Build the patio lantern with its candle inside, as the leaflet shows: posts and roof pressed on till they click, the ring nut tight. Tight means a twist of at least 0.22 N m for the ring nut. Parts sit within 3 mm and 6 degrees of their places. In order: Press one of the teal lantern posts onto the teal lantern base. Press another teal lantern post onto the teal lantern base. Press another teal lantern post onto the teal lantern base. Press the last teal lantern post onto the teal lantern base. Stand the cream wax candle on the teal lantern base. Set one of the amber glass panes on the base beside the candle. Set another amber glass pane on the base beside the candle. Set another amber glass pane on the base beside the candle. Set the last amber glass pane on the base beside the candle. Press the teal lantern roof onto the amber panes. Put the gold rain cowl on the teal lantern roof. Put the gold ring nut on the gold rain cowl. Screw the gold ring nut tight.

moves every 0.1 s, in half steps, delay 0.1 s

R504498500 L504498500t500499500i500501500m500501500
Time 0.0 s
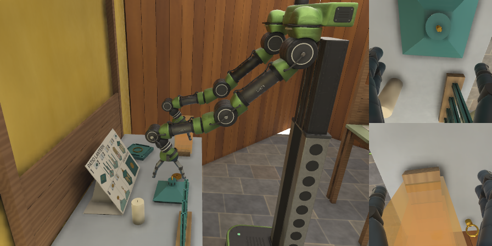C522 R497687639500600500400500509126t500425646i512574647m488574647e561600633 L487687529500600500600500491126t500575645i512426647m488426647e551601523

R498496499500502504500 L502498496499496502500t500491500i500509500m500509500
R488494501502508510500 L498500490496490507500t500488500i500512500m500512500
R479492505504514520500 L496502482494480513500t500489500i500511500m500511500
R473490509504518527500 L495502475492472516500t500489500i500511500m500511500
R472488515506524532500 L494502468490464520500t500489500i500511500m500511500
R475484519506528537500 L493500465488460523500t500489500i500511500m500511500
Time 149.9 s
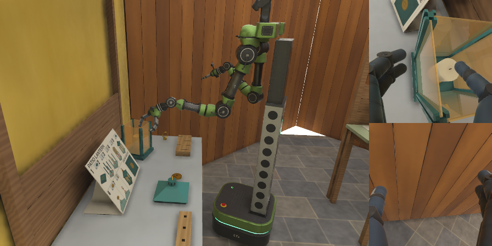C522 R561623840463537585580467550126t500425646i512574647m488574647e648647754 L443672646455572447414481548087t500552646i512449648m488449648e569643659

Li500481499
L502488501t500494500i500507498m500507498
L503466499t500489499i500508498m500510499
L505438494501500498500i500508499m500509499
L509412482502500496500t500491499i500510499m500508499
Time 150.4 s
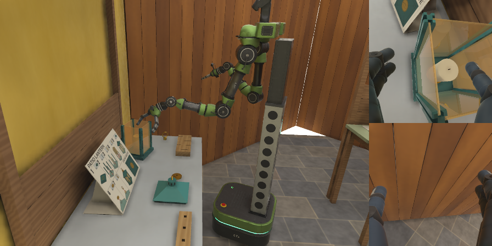C522 R561623840463537585580467550126t500425646i512574647m488574647e648647754 L443668645455572447414481548101t500559646i512441647m488441647e569643659

L520408456505500494500t500489500i500512500m500511500
L535424421508500488500t500488500i500512500m500511500
L548454390509500487500t500489500i500505500m500511500
L557480369509500487500t500495500i500505500m500504500
L562500363509498487500t500496500i500505500m500505500
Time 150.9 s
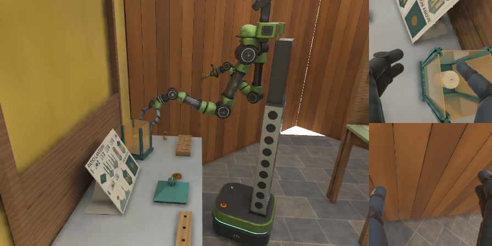C522 R561623840463537585580467550126t500425646i512574647m488574647e648647754 L449656630460577451413485547073t500545646i512454647m488455647e569643655

L563512361508498488500t500497500i500503500m500502500
L563520361506498487500t500486498i500509499m500510499
L565524362506498487500t500498500i500502500m500501500
L565524362506498487500t500502500m500501500
L564526364507500490500m500498500
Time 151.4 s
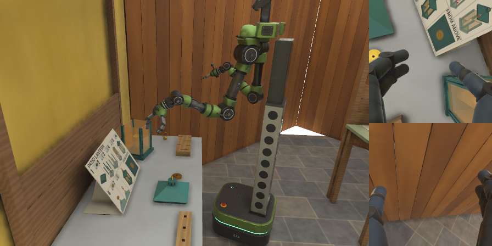C522 R561623840463537585580467550126t500425646i512574647m488574647e648647754 L461660603467583454411490545062t500539645i512460646m488460647e572643648

L564526364507500490500
L566530363507500490500
L566530363505498489500
L566532363505498489500
L565532365507498490500
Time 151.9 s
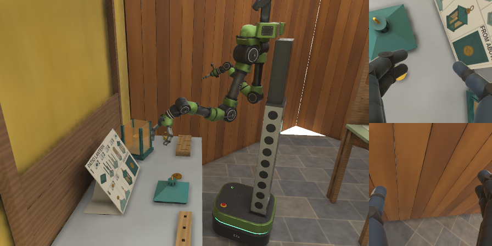C522 R561623840463537585580467550126t500425646i512574647m488574647e648647754 L473666576473587458411494545065t500542645i512460647m488459646e572642639

L566536368507500490500
L565540370507500490500
L566548372507500490500
L561558383508500488500
L552568401507500490500
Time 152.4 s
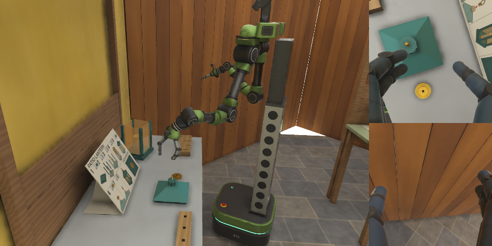C522 R561623839463537585580467550126t500425646i512574647m488574647e648647754 L485675551479591463410498545065t500542645i512460647m488459646e570638627

L539572428507502490500
L527570455
L516556477
L509534491501500498500
hold
